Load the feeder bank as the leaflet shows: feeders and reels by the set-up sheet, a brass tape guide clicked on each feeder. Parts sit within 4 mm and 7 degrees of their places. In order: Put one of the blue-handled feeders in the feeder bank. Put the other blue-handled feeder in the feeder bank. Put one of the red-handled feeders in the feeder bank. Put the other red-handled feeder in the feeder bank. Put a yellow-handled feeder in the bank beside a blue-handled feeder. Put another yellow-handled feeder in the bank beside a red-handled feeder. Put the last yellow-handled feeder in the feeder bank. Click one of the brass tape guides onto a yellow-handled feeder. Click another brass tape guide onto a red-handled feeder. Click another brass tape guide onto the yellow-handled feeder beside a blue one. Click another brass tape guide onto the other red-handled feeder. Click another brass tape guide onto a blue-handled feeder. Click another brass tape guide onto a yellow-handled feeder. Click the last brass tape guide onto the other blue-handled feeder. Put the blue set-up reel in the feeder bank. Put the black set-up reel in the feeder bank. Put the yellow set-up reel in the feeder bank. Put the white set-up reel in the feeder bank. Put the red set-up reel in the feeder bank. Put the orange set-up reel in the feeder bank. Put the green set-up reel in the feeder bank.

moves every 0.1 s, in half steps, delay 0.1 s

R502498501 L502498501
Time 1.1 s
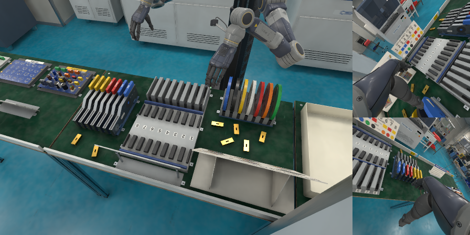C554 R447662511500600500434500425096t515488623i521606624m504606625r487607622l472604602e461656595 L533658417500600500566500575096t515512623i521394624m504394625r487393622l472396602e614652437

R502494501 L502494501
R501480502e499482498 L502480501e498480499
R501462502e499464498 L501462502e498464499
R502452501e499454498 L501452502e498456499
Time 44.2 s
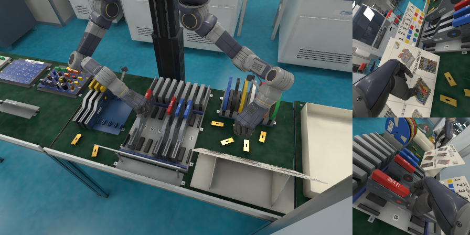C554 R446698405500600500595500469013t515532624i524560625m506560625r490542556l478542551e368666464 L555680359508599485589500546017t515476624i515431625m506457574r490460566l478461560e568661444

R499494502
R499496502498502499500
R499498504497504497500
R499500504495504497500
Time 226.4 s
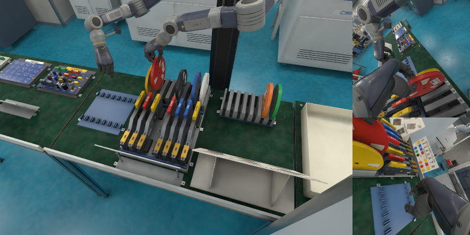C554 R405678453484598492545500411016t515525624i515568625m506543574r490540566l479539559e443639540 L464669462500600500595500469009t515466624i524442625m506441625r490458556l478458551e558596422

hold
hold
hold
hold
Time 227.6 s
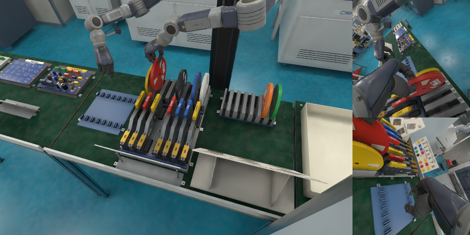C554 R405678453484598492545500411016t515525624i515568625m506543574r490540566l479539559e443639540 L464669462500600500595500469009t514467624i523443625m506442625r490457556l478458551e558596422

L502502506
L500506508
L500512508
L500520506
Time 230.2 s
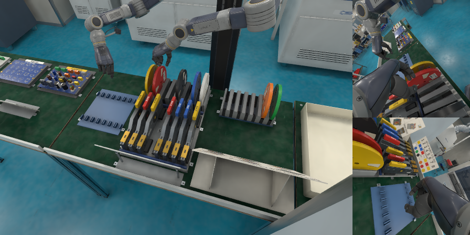C554 R405678453484598492545500411016t515525624i515568625m506543574r490540566l479539559e442639540 L476672459500600500595500469019t515470624i523436625m506437625r490459561l478460554e566594417

L606498470r500501503l501501504e591484470
L603496468r500500502e597488474
L603498468e601488481
L604498470r500499501e600488492
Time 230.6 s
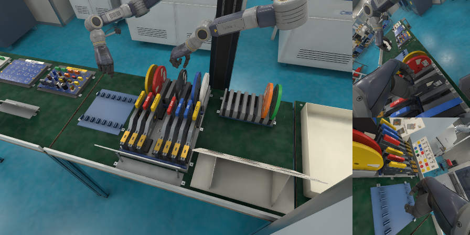C554 R405678453484598492545500411016t515525624i515568625m506543574r490540566l479539559e443638540 L498671452499600500595500469019t515470624i523436625m506436625r490461565l479461559e587589410

L604496470r500499501e606490499
L601496469e611496506
L603496468e614500515
L603498468e621508526
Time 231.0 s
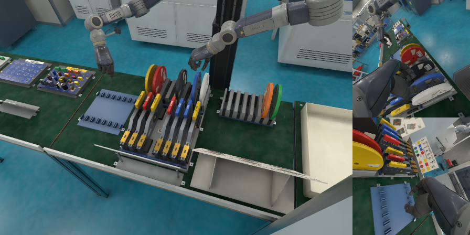C554 R405678453484598492545500411016t515525624i515568625m506543574r490540566l479539559e443639540 L520671444499600500595500469019t515470624i523436625m506436625r490460566l479461560e610586410

L603498468e621514538
L601498469e618522550
L601496469e613524561
L603496468e608524573
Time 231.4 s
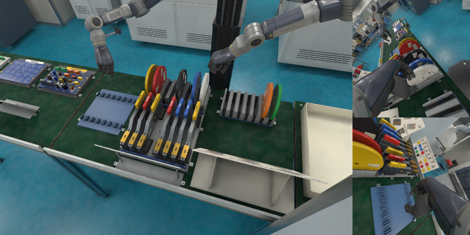C554 R405678453484598492545500411016t515525624i515568625m506543574r490540566l479539559e443639540 L542670437500600500595500469019t515470624i523436625m506436625r490460566l479461560e637589418

L603498468e598522581
L603498466e582520584
L603498466e570512583
L603498466e556510581
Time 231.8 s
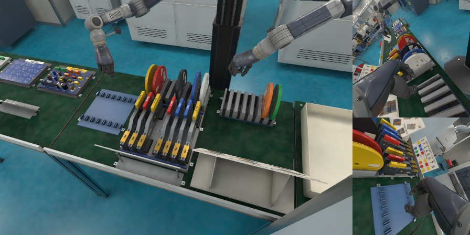C554 R405678453484598492545500411016t515525624i515568625m506543574r490540566l479539559e443639540 L564670430499600500595500469019t515470624i523436625m506436625r490460566l479461560e659593436

L603498466e547510578
L601500467e533506565
L593502469e522506552
L582510473e517512541
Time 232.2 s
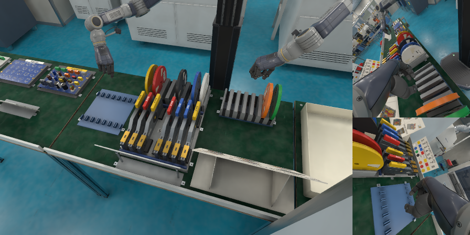C554 R405678453484598492545500411016t515525624i515568625m506543574r490540566l479539559e443639539 L586669422499600500595501469019t515470624i523436625m506436625r490460566l479461560e670596453

L555530483e508518519
L529550491e500522500
L511550496
L502540501
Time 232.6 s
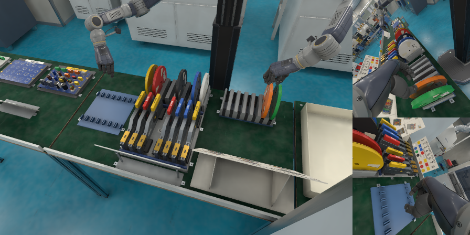C554 R405678453484598492545500411016t515525624i515568625m506543574r490540566l479539559e442639539 L599675418500600500595500469019t515470624i523436625m506436625r490460566l479461560e673600459

L501534502
L501530502
L501518502
hold
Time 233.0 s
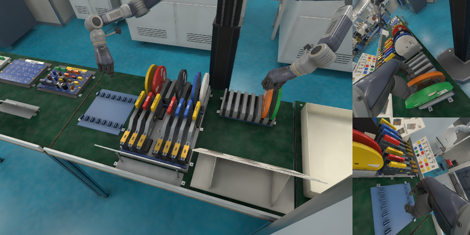C554 R405678453484598492545500411016t515525624i515568625m506543574r490540566l479539559e442639539 L599683418500600500595500469019t515470624i523436625m506436625r490460566l479461560e672605458

hold
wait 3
L499500502
hold
hold
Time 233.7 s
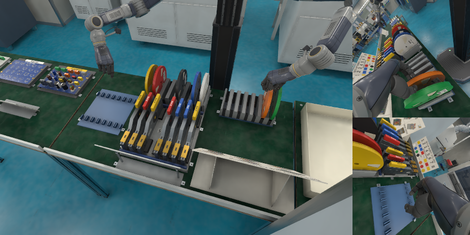C554 R405678453484598492545500411016t515525624i515568625m506543574r490540566l479539559e442639539 L599684418500600500595500469019t515470624i523436625m506436625r490460566l479461560e672605458

L501498502
hold
Lt500497501i500502501m500505500
L502500501t500496501i500503501
L502502501t500495500i500504500m500506500
L501502502t500494500i500506500m500504500
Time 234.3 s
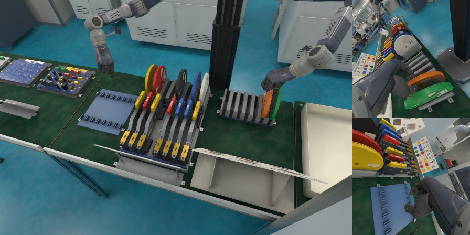C554 R405678453484598492545500411016t515525624i515568625m506543574r490540566l479539559e442639539 L598684418500600500595500469015t515468625i523437626m506439626r490460566l479461560e672605458

Lt501493498i500503499m500503499
Lt501488496i499504498m499505497r500500497l500500498
Lt502485494i499505497m499506496l501500497
Li499506498r500500497
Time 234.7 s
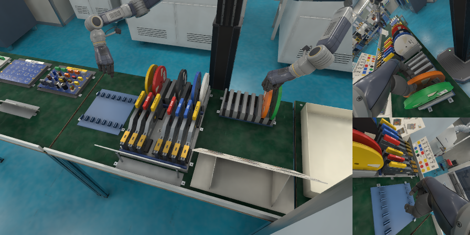C554 R405678453484598492545500411016t515525624i515568625m506543574r490540566l479539559e442639539 L598685418500600500595500469010t515466625i524440625m506441626r490460565l479461559e672605458

L501496502m500507497r500500497l501499497
L501480502r500500497e499486498
L501460502t501487496r500500497l500500498e503474503
L502436501i499507498r500500497l500500498e504462507
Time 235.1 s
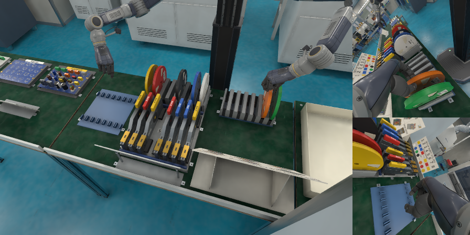C554 R405678453484598492545500411016t515525624i515568625m506543574r490540566l479539559e442639539 L598683418500600500595500469009t515465624i524440625m506440625r490460561l479460555e672604458

Re499496498 L499416502e505454509
L487408506i499506498r500499498l500499498e502446506
L471414513e498452499
L444428521e490460480
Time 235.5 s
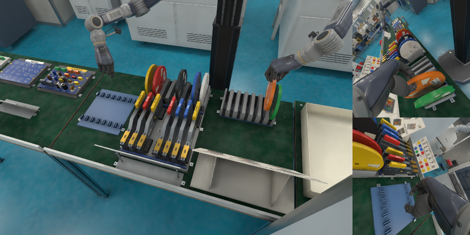C554 R405678453484598492545500411016t515525624i515568625m506543574r490540566l479539559e443638539 L597667418500600500595500469009t515465624i524441625m507441625r491460558l479460553e673594460

L420446527r499499499l500499499e479466458
L409456530e473468448
L408458533e465468442
L408458533r500499499l500499499e462482436
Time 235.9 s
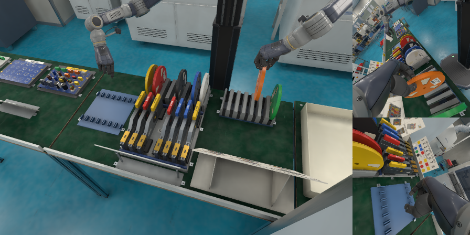C554 R405678453484598492545500411016t515525624i515568625m506543574r490540566l479539559e442639540 L582654423501600500595499469009t515465624i524441625m507441625r490458557l478459552e669586452

L409460532e459496433
L409460532e453512429
L409460532e443524423
L409460532e430526421
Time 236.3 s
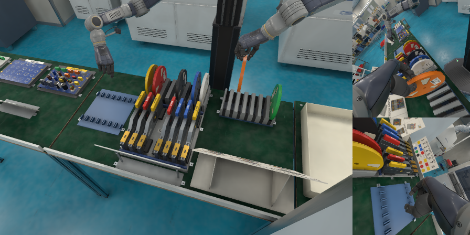C554 R405678453484598492545500411016t515525624i515568625m506543574r490540566l479539559e443639540 L561645430501600500595499469009t515465624i524441625m507441625r490458556l478458551e659584437

L408460533e421504426
L408464533e410498431
L408468533
L406476533
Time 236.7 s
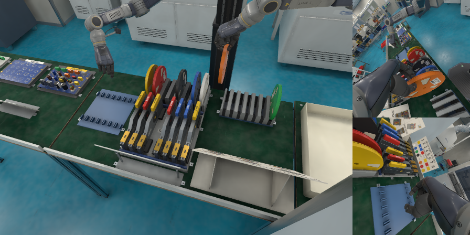C554 R405678453484598492545500411016t515525624i515568625m506543574r490540566l479539559e442639540 L540637437501600500595499469009t515465624i524441625m507441625r490458556l478458551e642586421

L404482534e390468463
L402490534e389470471
L404496534e388476482
L403498532e388484490
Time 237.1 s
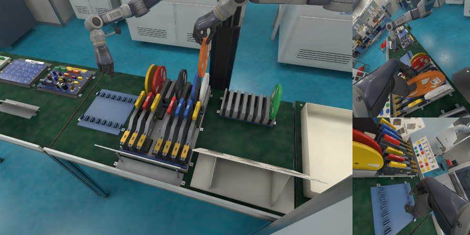C554 R405678453484598492545500411016t515525624i515568625m506543574r490540566l479539559e443639540 L519633444501600500595499469009t515465624i524441625m507441625r490458556l478458551e618579412

L403500532e391490498
L405506531e393496506
L408518533e397506511
L416538528e405522512
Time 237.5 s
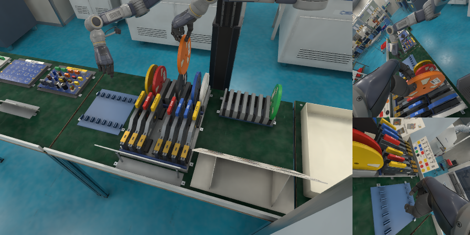C554 R405678453484598492545500411016t515525624i515568625m506543574r490540566l479539559e443639540 L497634451501600500595499469009t515465624i524441625m507441625r490458556l478458551e593577412

L428560524e418534513
L445580517e433542512
L460592512e447548510
L471594509e457550509
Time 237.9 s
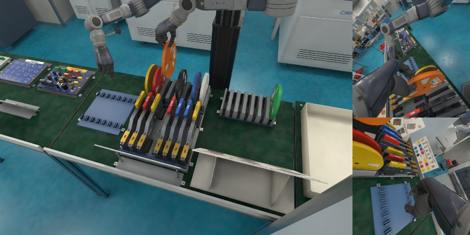C554 R404678453484598492545500411016t515525624i515568625m506543574r490540566l479539559e443639540 L480646457501600500595499469009t515465624i524441625m507441625r490458556l478458551e575583415

L478588509e467550508
L489576505e475542508
L498558501
L502530499
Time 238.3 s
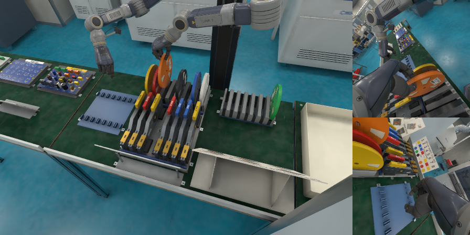C554 R405678453484598492545500411016t515525624i515568625m506543574r490540566l479539559e443639540 L474664459500600500595500469009t515465624i524441625m507441625r490458556l478458551e567593417

L504510501
L504500501
hold
hold
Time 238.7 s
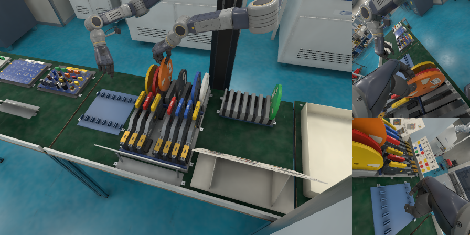C554 R405678453484598492545500411016t515525624i515568625m506543574r490540566l479539559e443639540 L474669459500600500595500469009t515465624i524441625m507441625r490458556l478458551e566595417

hold
hold
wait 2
L504496501
hold
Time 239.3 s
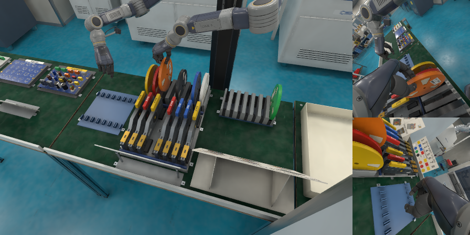C554 R405678453484598492545500411016t515525624i515568625m506543574r490540566l479539559e443639540 L474669459500600500595500469009t515465624i524441625m507441625r490458556l478458551e566595417

L505498503
hold
hold
L499502502
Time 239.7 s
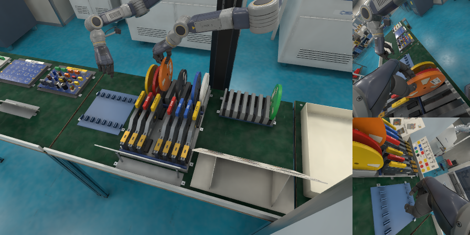C554 R405678453484598492545500411016t515525624i515568625m506543574r490540566l479539559e443639540 L474669459500600500595500469009t515465624i524441625m507441625r490458556l478458551e566595417

L497506503
L499512504
L501520504
L502532501
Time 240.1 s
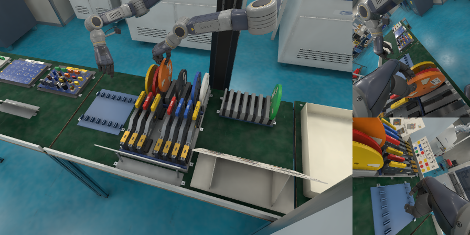C554 R405678453484598492545500411016t515525624i515568625m506543574r490540566l479539559e443639540 L473671459500600500595500469009t515465624i524441625m507441625r490458556l478458551e566596417

L506544500e491522505
L508544500
L508540500
L506532500
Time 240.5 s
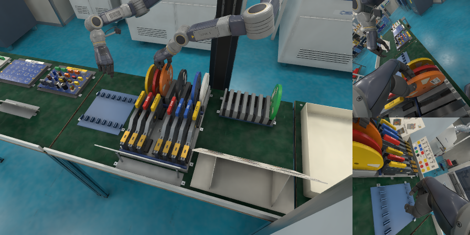C554 R405678453484598492545500411016t515525624i515568625m506543574r490540566l479539559e443638540 L474680459500600500595500469009t515465624i524441625m507441625r490458556l478458551e565601418

L505524503
L505512503
hold
L504500501
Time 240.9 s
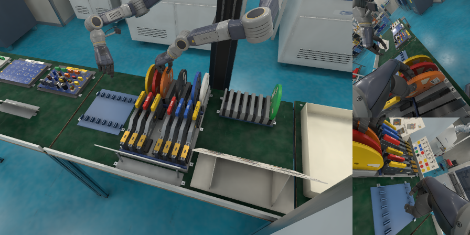C554 R405678453484598492545500411016t515525624i515568625m506543574r490540566l479539559e443638540 L474685459500600500595500469009t515465624i524441625m507441625r490458556l478458551e564604418

hold
Lt501491497i499505498m499506497r500499500
Lt500497499i500502499m500502499r500499500
L502498501t500501500i500499500m500499500r500501500
Lt500502500i500497500m500497500r500501500
L502496501t500503500i500496500m500496500
L502480501t500503500
L504462501e501478498
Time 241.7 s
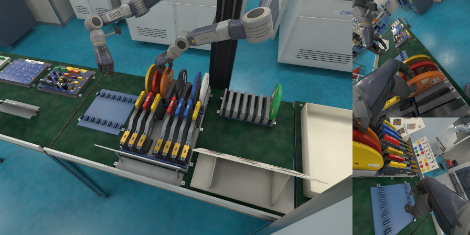C554 R405678453484598492545500411016t515525624i515568625m506543574r490540566l479539559e443638540 L474685459500600500595500469015t514468624i524438625m506438625r490458556l478458551e565604418

L516448497m500499500r500501504l500502503e514464490
L531442493e529460485
L559458486i500499500r500502504l501502506e555470475
L583478477r500501505l500500504e571478472
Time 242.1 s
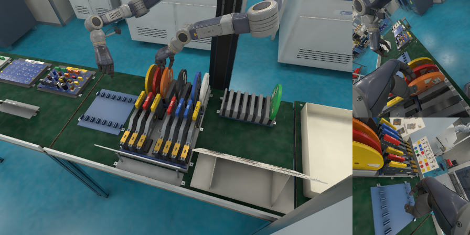C554 R405678453484598492545500411016t515525624i515568625m506543574r490540566l479539559e443639540 L477675458500600500595500469019t514470624i524436625m506436625r490459559l478460553e568597416

L597494470t501501500l500500503e587482471
L601496469r500499503l500500502e595484475
L604496470r500500502e599486482
L604498470r500500502e601486490
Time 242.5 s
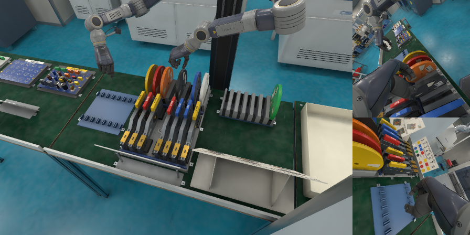C554 R405678453484598492545500411016t515525624i515568625m506543574r490540566l479539559e443638540 L496672451499600500595500469020t515471624i524436625m506436625r490460564l478460558e587592410

L602498471l501500501e606494499
L602496471e607494507
L601496469e614498515
L603496468l500501501e617502527
